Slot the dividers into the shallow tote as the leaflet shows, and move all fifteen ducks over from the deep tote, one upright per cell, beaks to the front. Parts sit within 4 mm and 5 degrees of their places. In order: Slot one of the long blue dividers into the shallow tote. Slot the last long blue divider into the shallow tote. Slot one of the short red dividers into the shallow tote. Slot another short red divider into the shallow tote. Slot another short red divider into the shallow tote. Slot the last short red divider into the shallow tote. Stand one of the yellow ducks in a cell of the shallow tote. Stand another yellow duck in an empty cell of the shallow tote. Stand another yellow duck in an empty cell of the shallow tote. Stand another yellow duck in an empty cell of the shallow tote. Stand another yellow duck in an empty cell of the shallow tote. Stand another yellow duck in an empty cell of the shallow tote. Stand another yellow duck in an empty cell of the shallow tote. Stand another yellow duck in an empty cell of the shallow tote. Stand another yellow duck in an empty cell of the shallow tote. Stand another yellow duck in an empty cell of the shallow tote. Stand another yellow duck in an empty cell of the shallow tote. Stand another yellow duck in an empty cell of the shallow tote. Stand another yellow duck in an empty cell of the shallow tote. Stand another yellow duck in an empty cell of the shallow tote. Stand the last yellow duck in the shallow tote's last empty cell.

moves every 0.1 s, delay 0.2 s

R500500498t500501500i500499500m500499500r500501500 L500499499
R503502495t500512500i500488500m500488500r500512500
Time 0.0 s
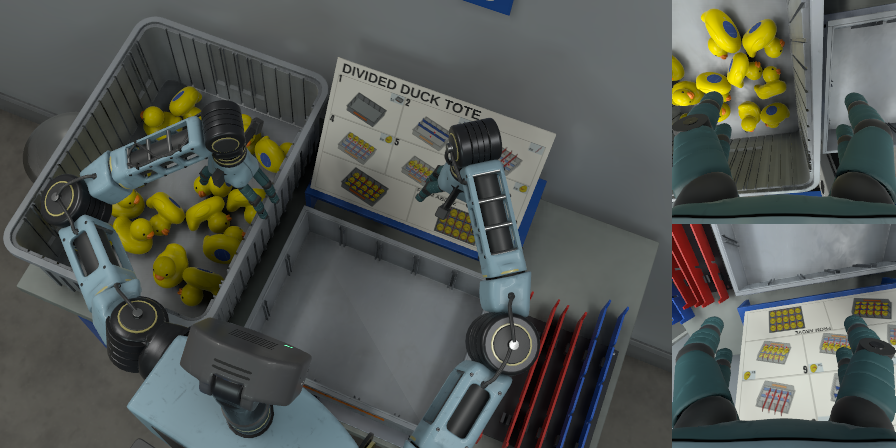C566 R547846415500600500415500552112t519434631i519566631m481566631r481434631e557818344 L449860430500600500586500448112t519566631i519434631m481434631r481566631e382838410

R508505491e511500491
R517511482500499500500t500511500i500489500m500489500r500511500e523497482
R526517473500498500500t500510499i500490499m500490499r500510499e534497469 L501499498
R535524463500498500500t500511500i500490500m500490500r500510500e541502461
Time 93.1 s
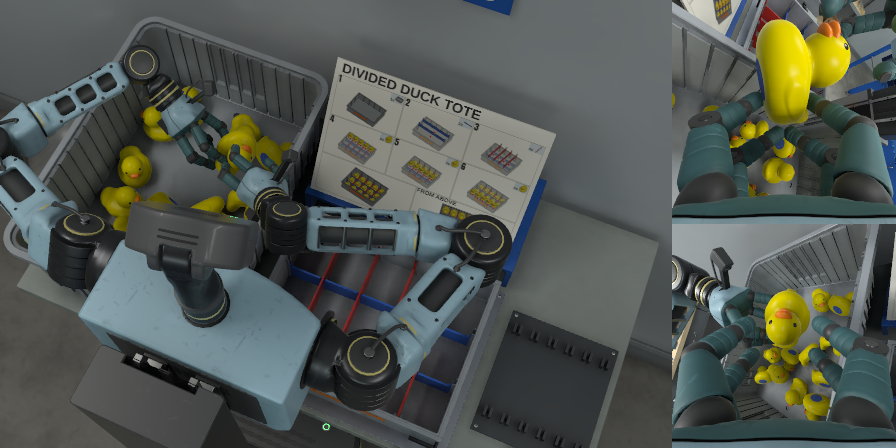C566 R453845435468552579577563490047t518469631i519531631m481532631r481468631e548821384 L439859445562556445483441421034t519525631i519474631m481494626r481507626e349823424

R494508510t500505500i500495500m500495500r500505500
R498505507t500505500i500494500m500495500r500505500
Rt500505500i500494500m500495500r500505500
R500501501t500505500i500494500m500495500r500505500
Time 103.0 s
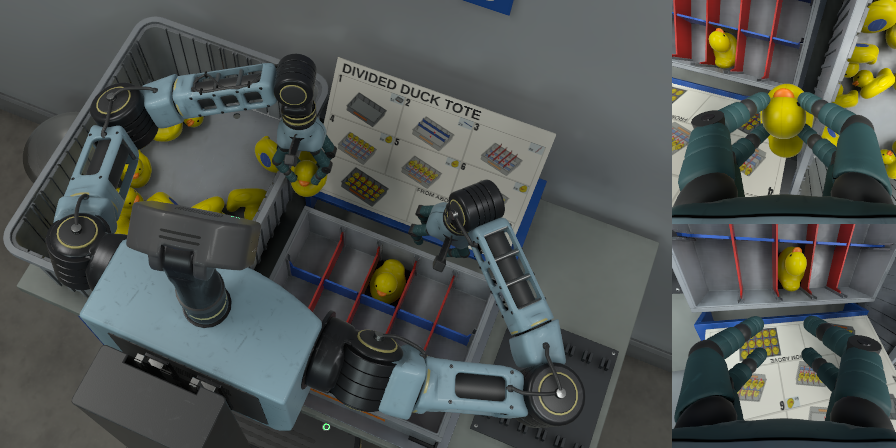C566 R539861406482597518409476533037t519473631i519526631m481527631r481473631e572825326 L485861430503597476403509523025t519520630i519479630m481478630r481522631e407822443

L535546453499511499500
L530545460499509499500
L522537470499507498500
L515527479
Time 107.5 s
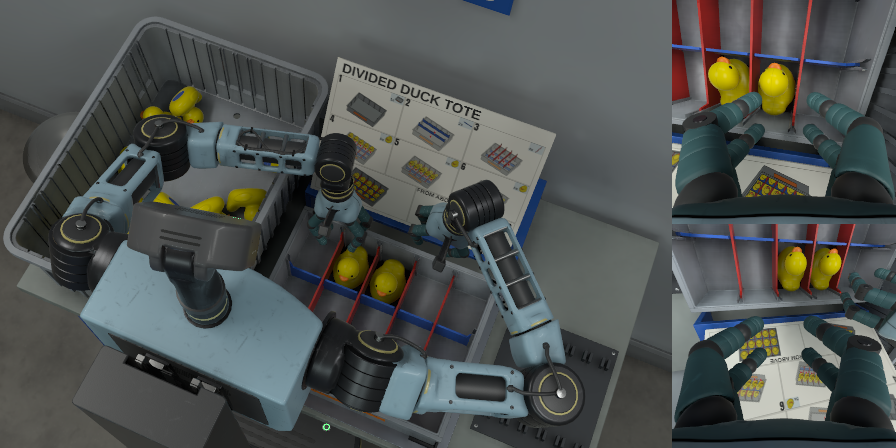C566 R539861407482597518409476533037t519473631i519526631m481527631r481473631e572825326 L493883422504597477403510524041t519529631i519471630m481471631r481529631e414833439

L463445545500479502500
L459456550500479502500
L455469555499479502500
L452483560499479501500
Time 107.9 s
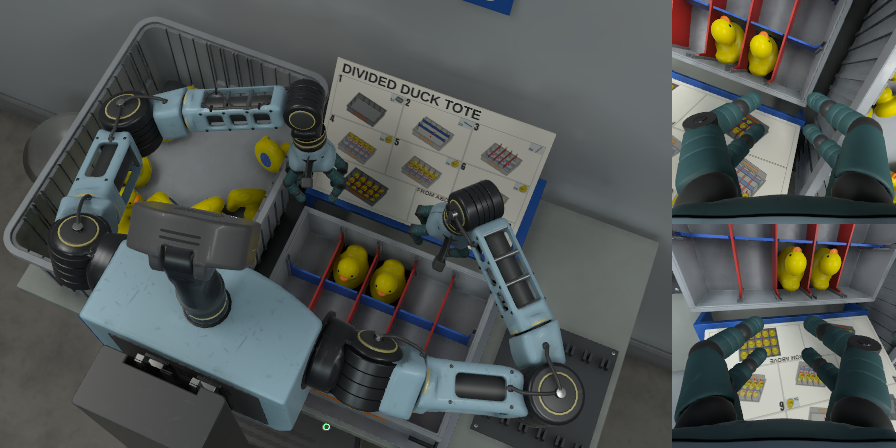C566 R539861407482597518409476533037t519473631i519526631m481527631r481473631e572825326 L480863441509597479400508497042t519529631i519471630m481471631r481529631e402824443

L450493562499479501500
L450504562499479501500
L451514560499478501500
L455530555499478501500
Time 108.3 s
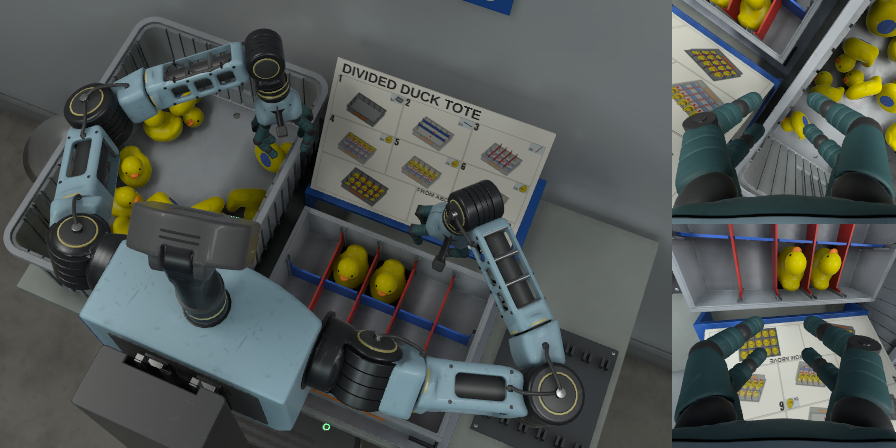C566 R539861407482597518409476533037t519473631i519526631m481527631r481473631e572825326 L466860460513597480404507475042t519529631i519471630m481471631r481529631e389821444

L459544549499478501500
L464555543499479501500e490513494
L469562537499480501500
L476563529500482501500
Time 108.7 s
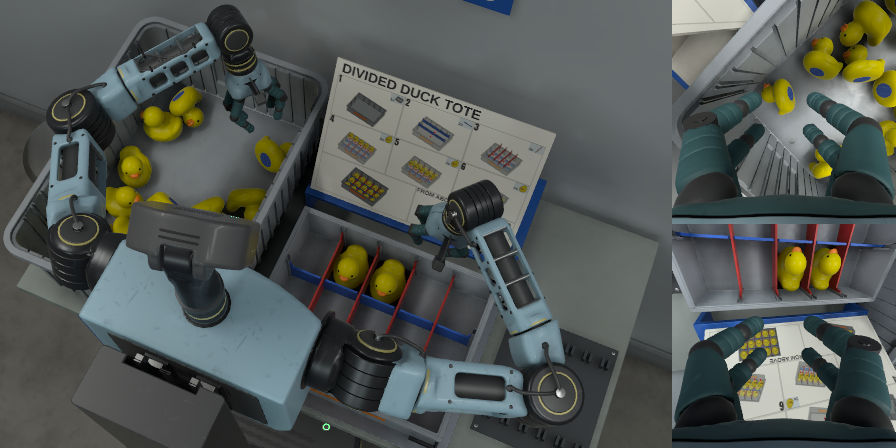C566 R539861407482597518409476533037t519473631i519526631m481527631r481473631e572825326 L452876480517597481415505448042t519529631i519471630m481471631r481529631e383825442

L483561521500485500500
L490549512501489500500
L495536505
L498521501
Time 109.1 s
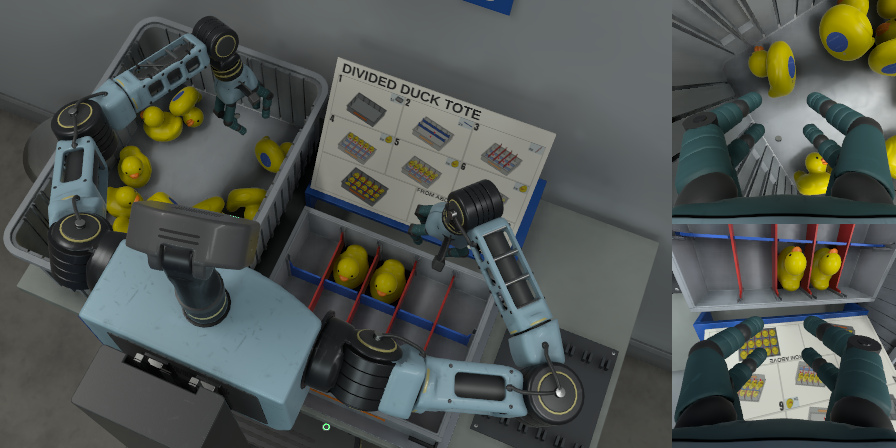C566 R539861407482597518409477533037t519473631i519526631m481527631r481473631e572825326 L447895488520596483424504435042t519529631i519471630m481471631r481529631e385831440

hold
hold
hold
hold
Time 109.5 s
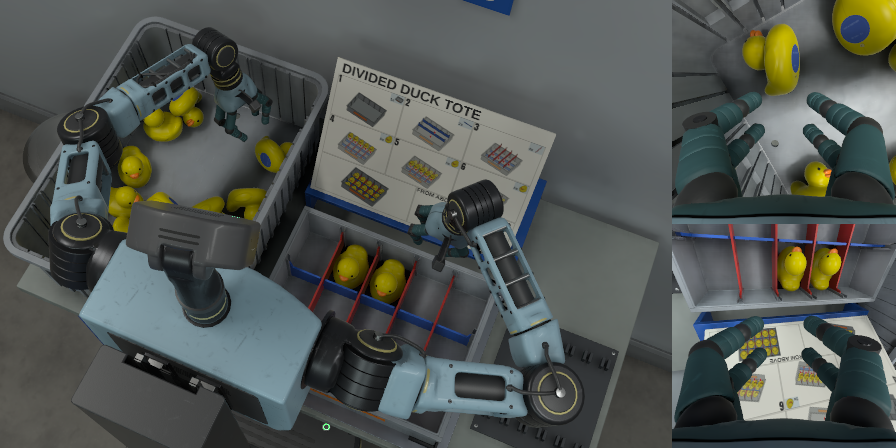C566 R539861407482597518409477533037t519473631i519526631m481527631r481473631e572825326 L446899488520597484425505434042t519529631i519471630m481471631r481529631e386833440

L501506498t500505500i500494500m500494500r500505500
L503515497
L506525495
L507532494
L506530494
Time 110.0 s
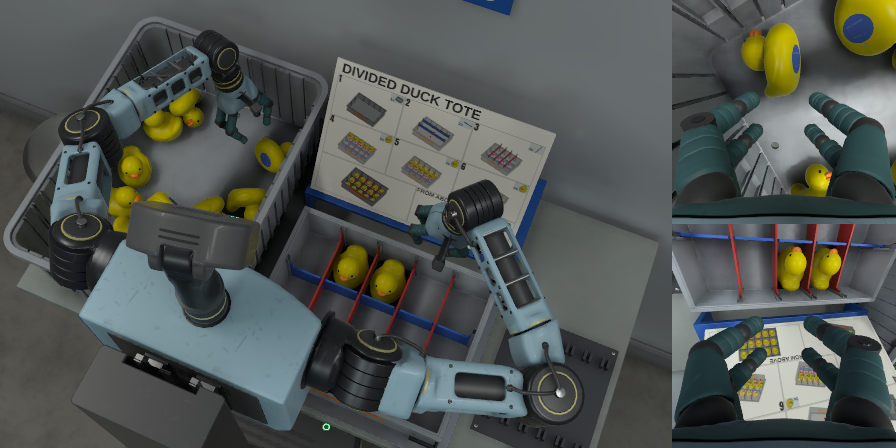C566 R539861407482597518409477533037t519473631i519526631m481527631r481473631e572825326 L448903488520597484425505434051t519533631i519466630m481467631r481533631e387835439

L505524495
L503516496
L502511497
hold
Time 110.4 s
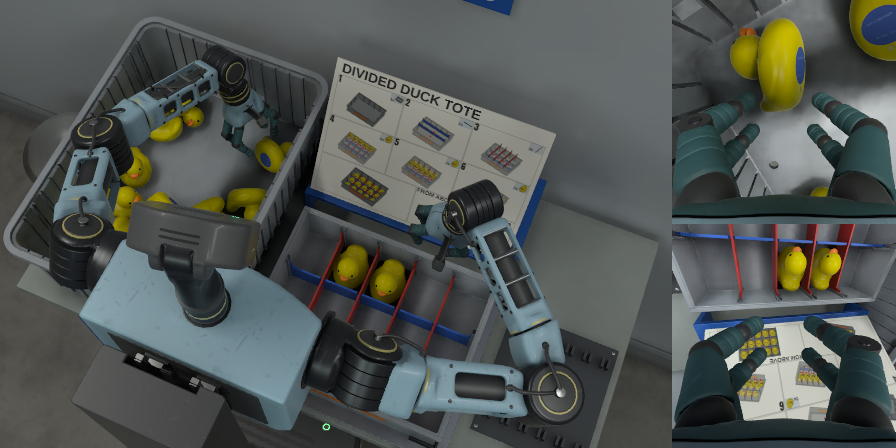C566 R539861407482597518409477533037t519473631i519526631m481527631r481473631e572825326 L449912486520597484425504434052t519534631i519466630m481466631r481533631e391839438

hold
hold
hold
R495498501500500501500t500491500i500509500m500509500r500491500 L499500499t500488500i500512500m500512500r500488500
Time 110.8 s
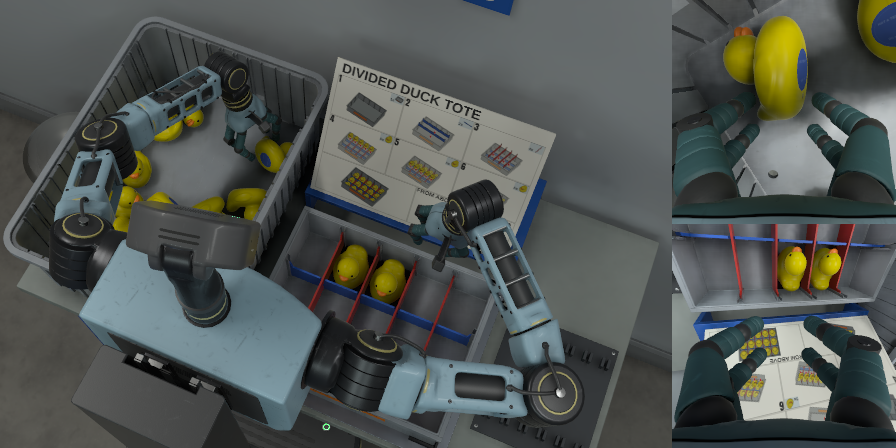C566 R539861407482597518409476533037t519473631i519526631m481527631r481473631e572825326 L450914486520597484425505434052t519534631i519466630m481466631r481533631e392839438

R489495503500499502500 L500501499
R480492506500498503500 Lt500488500i500512500m500512500r500488500
R472489509500497505500 Lt499500500i500502500m500505500r500496500
R465487512500496506500 Lt500496499i500508498m500505499r500496499
R460485514500496507500 L499499500t500491497i500516495m500510496r500490496
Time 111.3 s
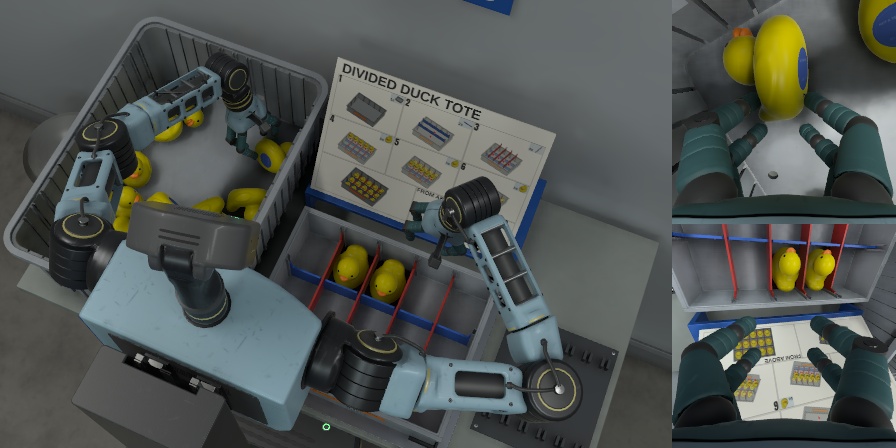C566 R534860408479596518409474532053t519465631i519534631m481535631r481466631e572827331 L450915486520597484425505434037t519525631i519472631m481477631r481522631e392839438

R457484514500496507500 L498492500t500487496i500521494m500515494r500485494
R456484514500496508500 L497481501
R456484514501496508500 L496465502t500485496i500522494m500510497r500490497e488485505
R457484514501496508500 L495452501500502498500m500505499r500495499e483480506
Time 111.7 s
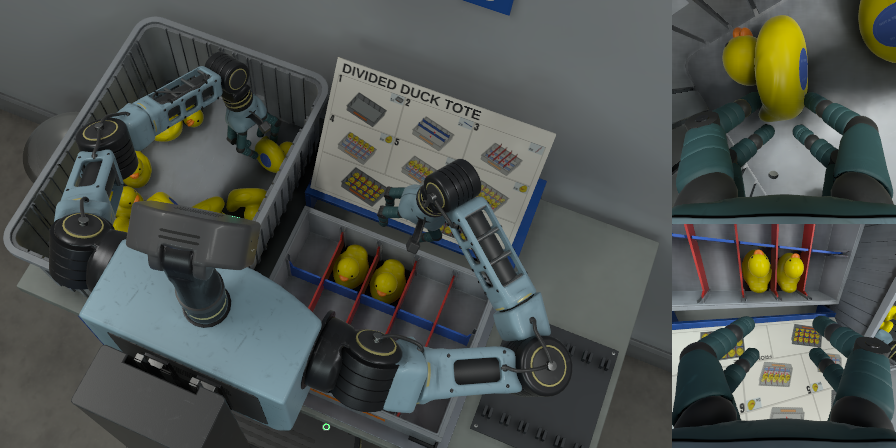C566 R521855414471594516410467528054t519465631i519535631m481535631r481465631e569832343 L450913486520597484425505434035t519525631i519474631m481487627r481512627e391839438

R457484514501496508500 L496441496500512489500m500502500
R457483514501496508500 L499436489501524478500
R456483514501496508500 L503435479503533467500
R456484514501496508500 L508437471507538461500
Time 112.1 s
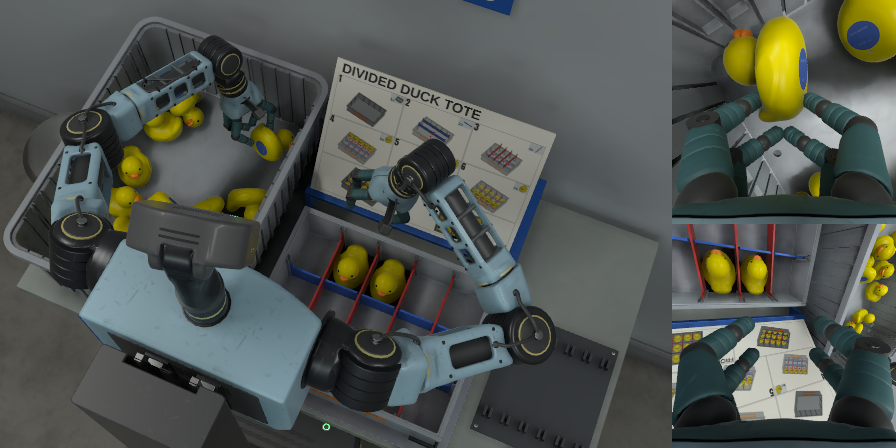C566 R506849420461591515412459523054t519465631i519535631m481535631r481465631e564835356 L449897486525595483421510440035t519524631i519473631m481493626r481507626e381832439

R457484514501496508500 L511439465511538457500
R458484514501496508500 L513441462515537455500
R458485514501496508500 L514445459519533453500
R458487514501496508500 L516451456522530452500e472510477
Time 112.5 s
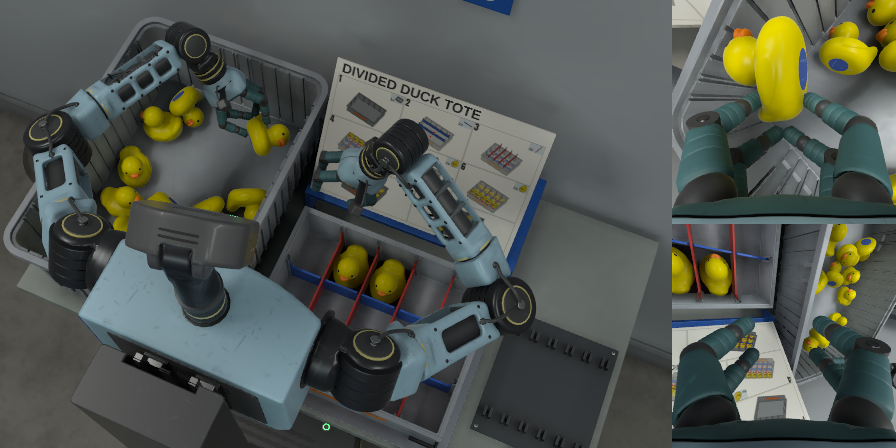C566 R489843426451586514416450518054t519465631i519535631m481535631r481465631e557835368 L453873474559575471420558484035t519524631i519473631m481492626r481507626e368833434

R460495512501496508500 L518463453523524454500
R465504510501497507500 L518474452522519458500
R474510506 L516485460518513467500
R484511503501499503500 L512491470513508476500
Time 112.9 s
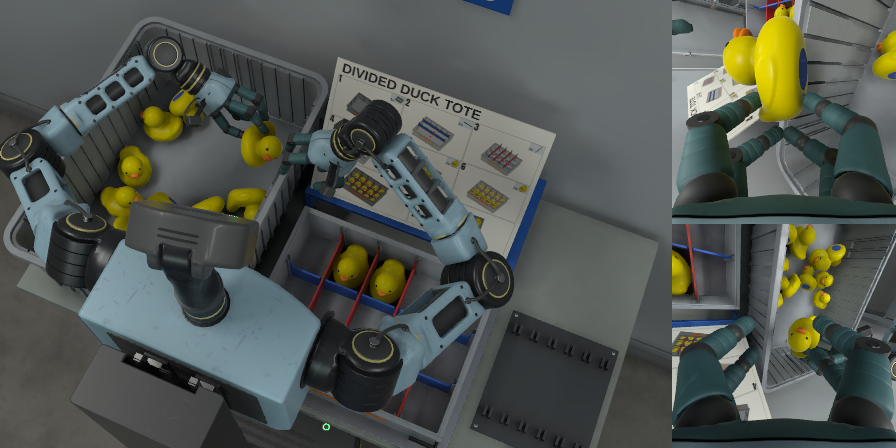C566 R475841432444582511419442514054t519465631i519535631m481535631r481465631e549836376 L458858459582544464462589523035t519524631i519473631m481492626r481507626e358837425

R493508500 L507495483507504486500
R498504499501500501500
hold
hold
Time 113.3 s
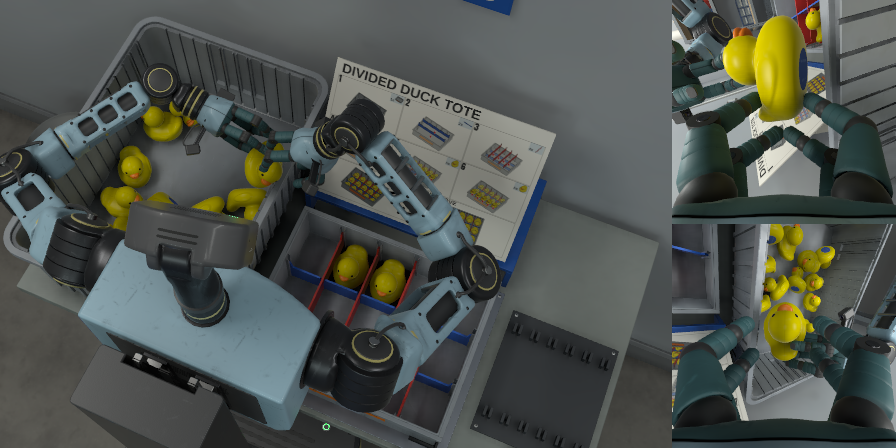C566 R470843433441580511421440513054t519465631i519535631m481535631r481465631e547838377 L461856451588530462484592535035t519524631i519473631m481492626r481507626e355840421

hold
R500499499
hold
L502499498
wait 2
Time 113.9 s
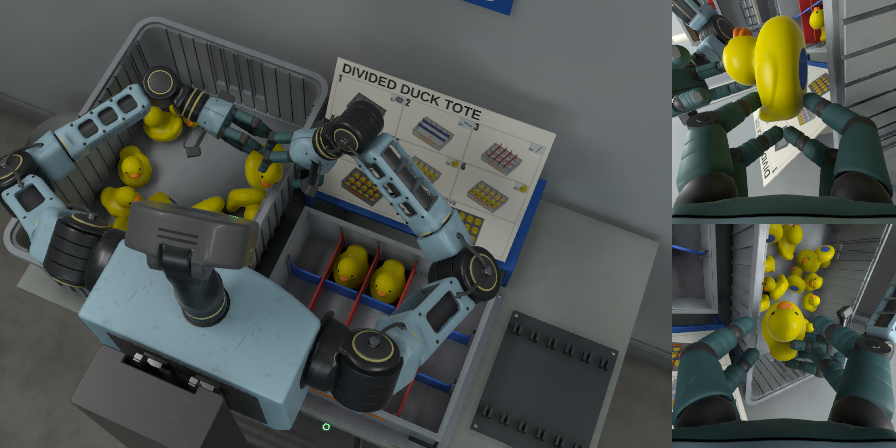C566 R470844433441580512421440513054t519465631i519535631m481535631r481465631e547838377 L461856451588529462484592535035t519524631i519473631m481492626r481507626e356840421

L501500498
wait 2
R494507500499502499500t500502500i500497500m500497500r500503500
R489514501497503497500t500506499i500490499m500491499r500510499
R486518502t500502500i500497500m500497500r500503500
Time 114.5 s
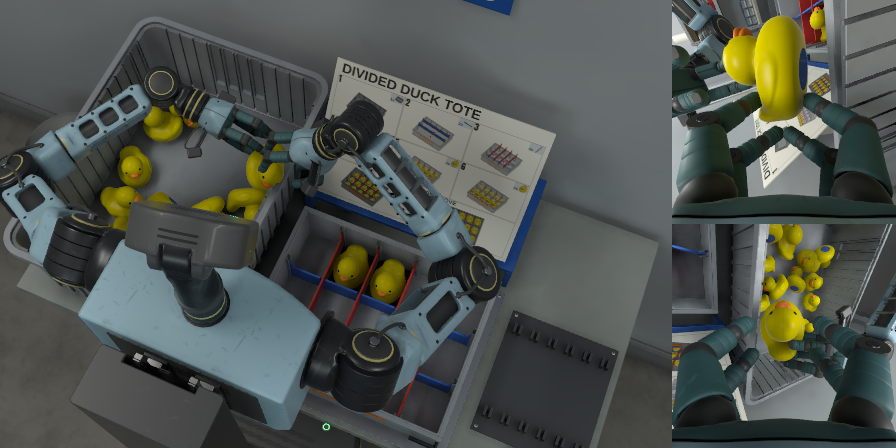C566 R470844433442580512421441513054t519465631i519535631m481535631r481465631e547838377 L462856451588529462484592535035t519524631i519473631m481492626r481507626e356841421

R488516501t500507500i500489499m500489499r500511499
R491512500t500500501i500502501m500501501r500498501
R494509499
R497505499i500505500
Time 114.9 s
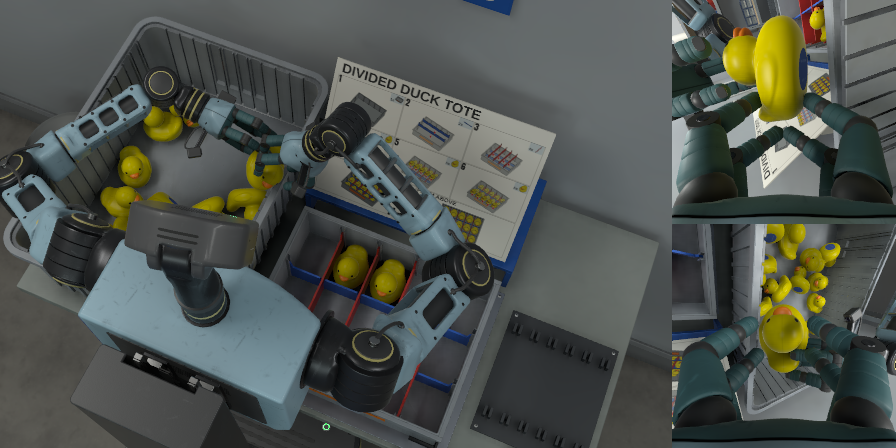C566 R466849434444582511420443516041t519470631i519528631m481528630r481472631e544839379 L462856451588529462484592535035t519524631i519473631m481492626r481507626e356841421

Rr500497500 Li499522493
hold
hold
hold
